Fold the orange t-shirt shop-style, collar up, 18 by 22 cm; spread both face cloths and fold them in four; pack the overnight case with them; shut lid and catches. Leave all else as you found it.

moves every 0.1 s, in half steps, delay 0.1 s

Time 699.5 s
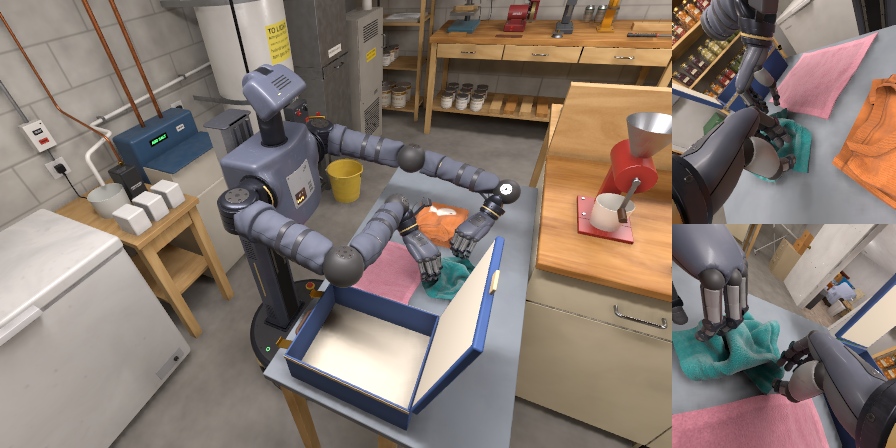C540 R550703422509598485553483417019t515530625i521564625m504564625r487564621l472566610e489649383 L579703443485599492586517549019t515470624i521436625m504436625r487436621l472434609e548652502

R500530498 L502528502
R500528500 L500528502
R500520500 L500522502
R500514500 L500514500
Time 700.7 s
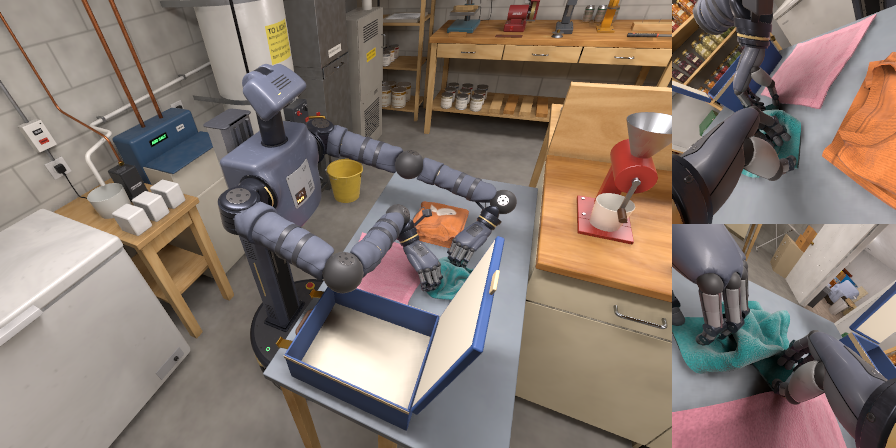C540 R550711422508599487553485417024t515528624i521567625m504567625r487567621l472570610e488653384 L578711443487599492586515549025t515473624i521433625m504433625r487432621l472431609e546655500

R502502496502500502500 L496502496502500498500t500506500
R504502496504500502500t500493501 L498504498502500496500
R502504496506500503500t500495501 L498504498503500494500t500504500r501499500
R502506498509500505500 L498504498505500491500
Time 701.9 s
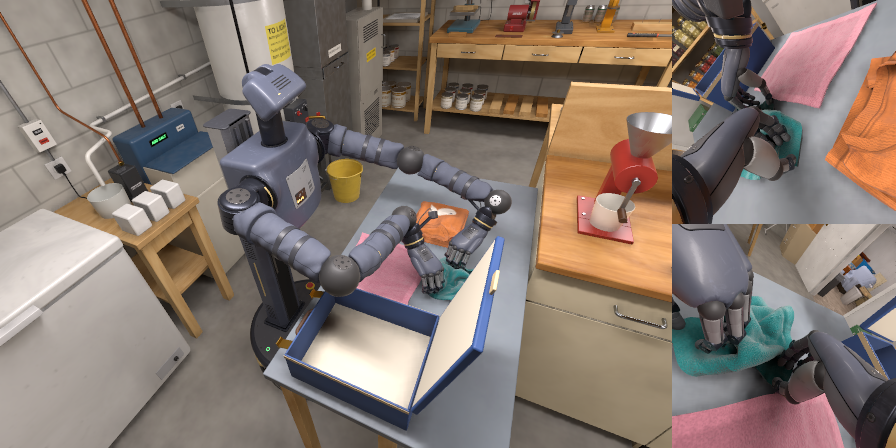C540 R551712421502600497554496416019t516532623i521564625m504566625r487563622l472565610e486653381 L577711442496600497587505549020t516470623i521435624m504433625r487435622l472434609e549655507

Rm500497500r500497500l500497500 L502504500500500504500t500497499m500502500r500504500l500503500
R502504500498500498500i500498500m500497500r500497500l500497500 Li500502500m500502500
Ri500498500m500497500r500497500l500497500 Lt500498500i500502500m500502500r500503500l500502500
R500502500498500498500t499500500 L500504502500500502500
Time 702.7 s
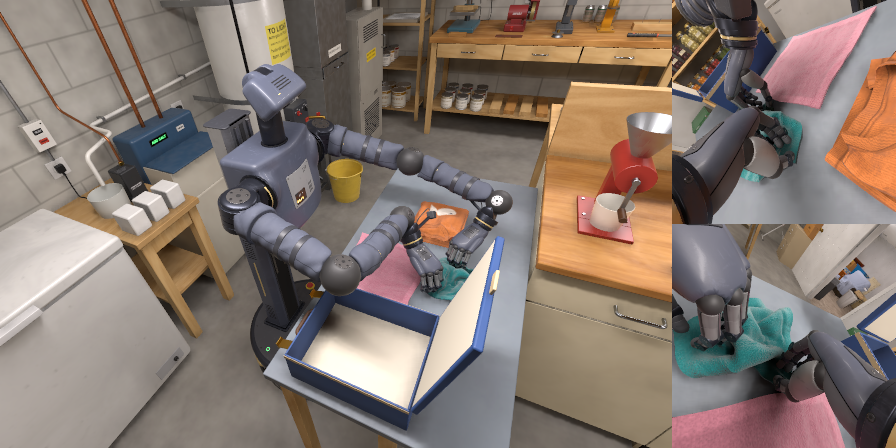C540 R551712420505600493553492416012t515534623i521560625m504562625r488559622l473561610e487653382 L577711442493600496587508549012t516465623i521439625m504438624r487439622l472438609e549655506

R500504502496500500500t500501500i500497500m500499500r500496500l500495500 Lt500498499
Rt501505499i500494499 L502504500500500502500t500498500i500502500l501501500
R500504500498500498500i500495499 L502504502500500502500r500502499
R500504498498500498500r500498500
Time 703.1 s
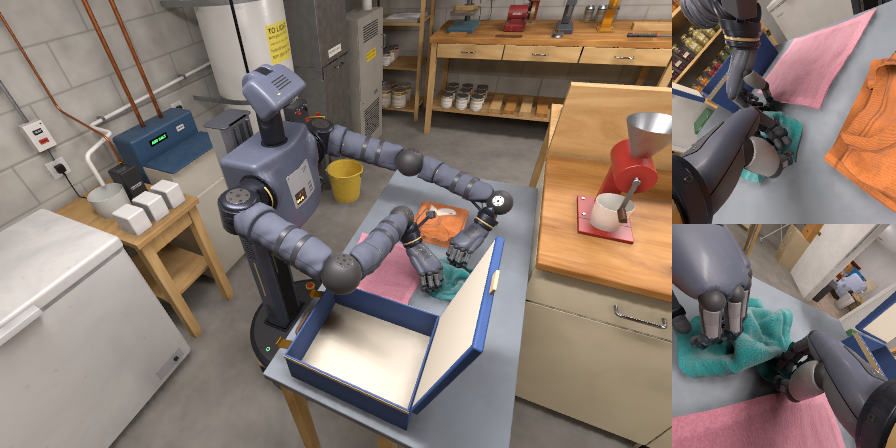C540 R551712421505600491553490416010t515535623i521559625m504562625r487558622l472560610e487653382 L577711442491599495587510549008t516463622i521441624m504439624r487441622l472440609e548656505

R500502498498500498500t500502500m500498500 L502504500500498502500t500498500i500501500m500502500r500503500l500502500
R500502500498500498500i500499500r500499500l500499500 L502504500498498502500i500502499
R500502500498500498500t500502500r500499500 L502504500498500502500m500502500
Ri500498500m500498500r500498500l500498500 L502504502500500504500t500498499r500502500l500501500
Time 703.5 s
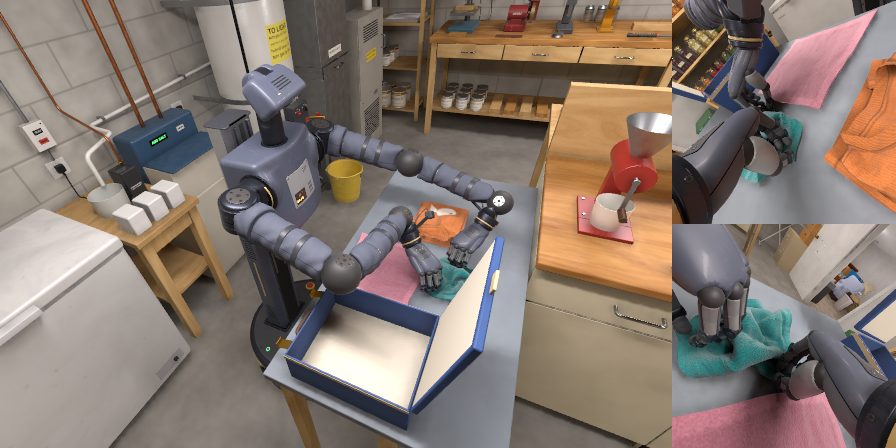C540 R551712421507599490553488416005t516538622i521557624m504560625r487556622l472558610e487653383 L577711442490599494586512549005t516462623i521442624m504441624r487443622l473442609e548656505

R502504500498500500500i500497499m500498499 Ll500501500
R502504500498500498500t500502499r500498500 L502504500500500502500m500501500
Rt500503499m500498499
hold
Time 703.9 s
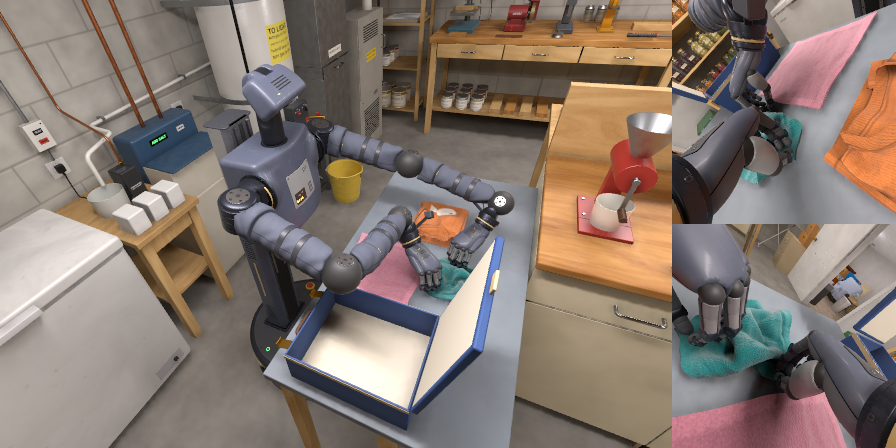C540 R551712421508599489553486416004t516539622i521556624m504559624r487554622l472556610e487653383 L577711442488599493586514548003t516461622i521444624m504442624r487444622l472443609e547656503

hold
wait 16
R502502496t500505499i500496499m500499500 L500504500t500497500i500502500m500501500
R504502496 L498502498
R503500494t500502500i500498500r500501500l500501500 L496502498t500497499m500501500
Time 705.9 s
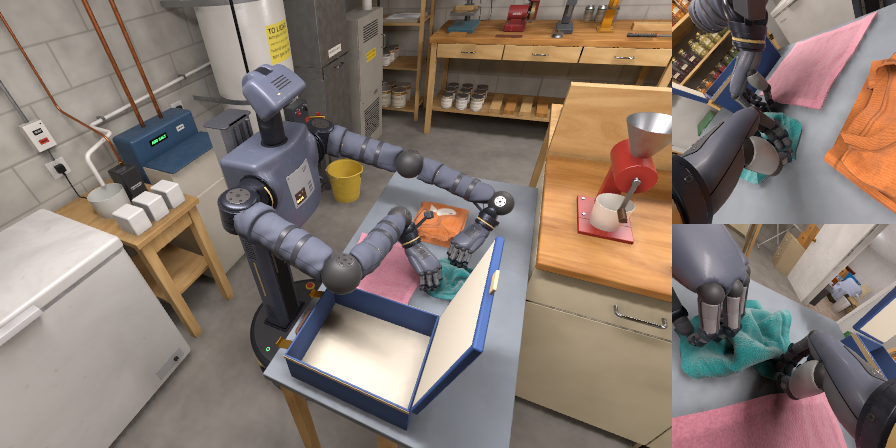C540 R551712420508599488553486416003t516540622i521556624m504558624r487554622l472556610e487653383 L577711442488599493586514548001t516460622i521445624m504442624r487445622l472443609e547656503

R503500494t500496501i500503500m500503500r500506500l500506500 L496502498m500501500r500501500l500501500
R503500494t499492502i500506501m500505501r500509500 L494502499t500501500i500499500m500499500r500498500l500499500
R504500496t499491502i500507501m500505501r500508500l500506500 L494502497t499508502i500494501m500495501r500493500l500494500
R504500496t499488502i500507501m500505501r500507500l501507500 L494500497t499513503i500490502m500492502r500491500l499490500
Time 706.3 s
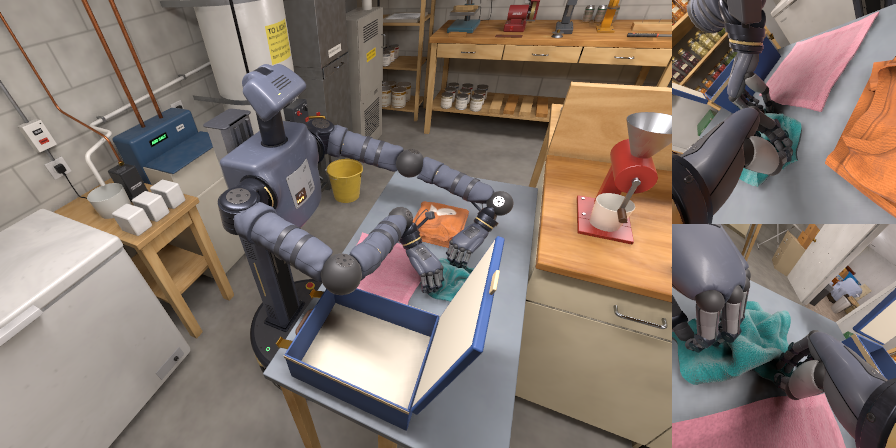C540 R552711419508599489553486416009t515537623i521560625m504561625r487560622l472561610e487653382 L576711442488599493586514549000t516459622i521445624m504443624r487446621l472443609e548656505

R504500496t499489501i500503500 Lr500490500l500491500
R504500496t500486501i500505500m500505500r500505500l500507500 L496500498t499514502i500492501m500490501r500488500l500492500
R504502496i500502500m500502500r500502500l500503500 L496500498i500497500m500493500r501491500l501496500
R504502496t500487500i500505500m500506500r500505500l500506500 L496502498t500515501i500494500m500490500r501491500l500494500
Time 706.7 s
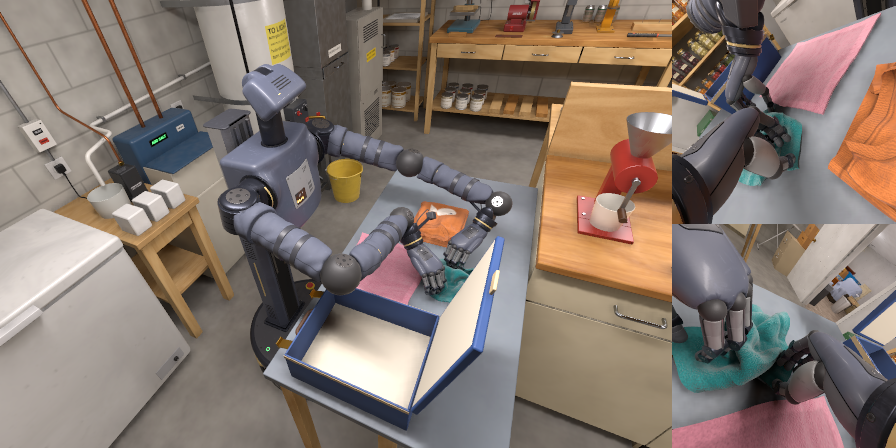C540 R552711418508599489553486416025t515527624i521566626m504566625r487567622l472569610e487652382 L575711441488599493586514549022t515471624i521434626m504433625r487433621l472432609e548657506

R504502496m500504500l500503500 L496502496t500511500i500497500m500497500r500498501l500497500e502496504
Rt500487500i500506500m500506500r500506500l500506500 L496502496t500514500i500494500m500496500r500496501l500494500
R504502498m500504500r500505500 L496502498t500512500r499498500
R504500496t501488500i500507500m500505500r500506500l500506500 L496500498t500513500i500494500m500496500r500495500l500494500
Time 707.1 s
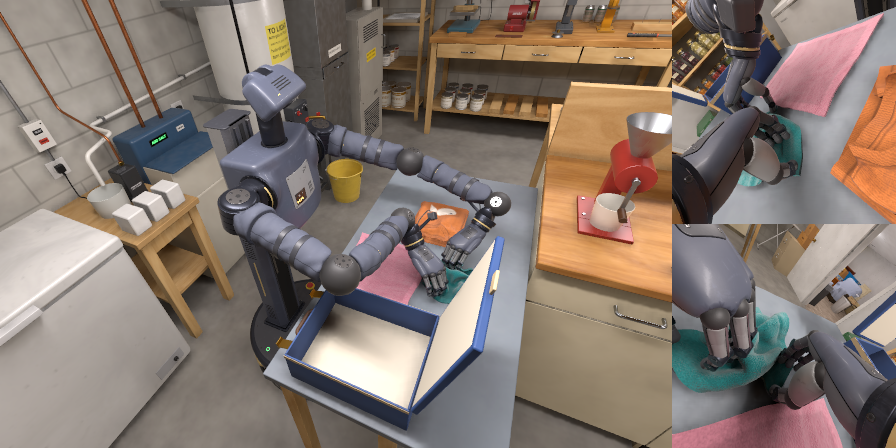C540 R553711417508599489553486416039t515518624i521571626m504572625r487572622l472574610e487652382 L574711440488599493586513549038t515481624i521429625m504427625r488427622l472426609e549656507

Ri499507500m500504500 L498502500t501510500
R502504498502500504500t501493500i499507500r500502500 L498504500502500496500
R502506498507500505500t500496500 L498506500503500492500t501504500
R502506498511500507500t500499500i500501500m500499500r500498500l500498500 L500506500505500491500t501501500i500501500r500502500l500502500
